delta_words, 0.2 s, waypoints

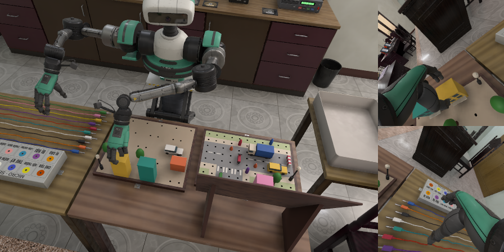R -545 767 815, -1 100 -1, -34 -1 -94, 96, tips 15 -12 123, 21 106 124, 4 106 125, -13 107 122, -28 104 102. L -244 830 605, 1 100 0, 18 -1 98, 55, tips 14 -12 124, 24 -82 125, 7 -82 125, -10 -40 66, -21 -39 60. Base. Camera 1790, 4 73 68, 100 -5 0

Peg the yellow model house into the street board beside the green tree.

R right 0t500500500i500500500r500500500l500500500 L down 2 near 1 tipaway 0 close 1t500500500i500500500m500500500r500500500l499500500 B500500500
